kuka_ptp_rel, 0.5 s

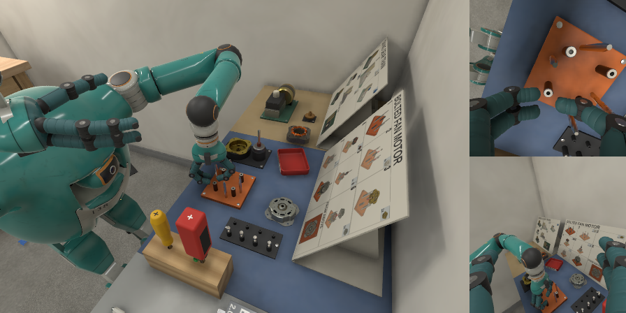R joints 91 77 -1 142 83 -55 144, 386 -55 1212, 53 84 -9, 83 -54 -16, 126, tips 0 -75 146, 12 74 147, -12 74 147. L joints 114 70 -72 126 -81 89 105, 413 142 856, -1 0 -100, 92 38 0, 16, tips 0 17 130, 12 -16 131, -12 -16 130. Torso joints 349. Base. Camera 697 -286 1387, -33 68 -66, 92 39 -6

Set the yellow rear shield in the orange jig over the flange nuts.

R: PTP_REL {A1 0.08, A2 -0.05, A3 -0.12, A4 -0.03, A5 -0.06, A6 -0.01, A7 0.00}
L: PTP_REL {A1 1.82, A2 14.19, A3 4.22, A4 0.31, A5 7.84, A6 4.01, A7 9.74}
L: GRIP(24.3)
